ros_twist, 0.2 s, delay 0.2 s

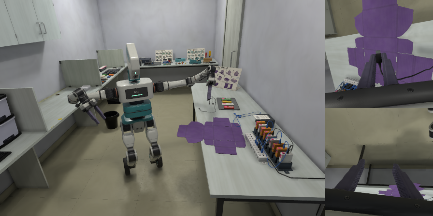R 428 -329 212, 33 47 -82, -82 57 0, 70. L 432 576 249, 43 -30 -85, -81 29 -51, 15. Base. Camera 1809 -203 860, -88 23 -40, 28 96 -6

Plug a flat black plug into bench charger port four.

right_twist: {linear: {x: 0.000, y: 0.000, z: 0.000}, angular: {x: 0.00, y: 0.00, z: 0.00}}
right_gripper: {position: 0.070}
left_twist: {linear: {x: 0.113, y: -0.194, z: 0.184}, angular: {x: 0.66, y: -0.27, z: -0.75}}
left_gripper: {position: 0.000}
cmd_vel: {linear: {x: 0.000, y: 0.000}, angular: {z: 0.00}}
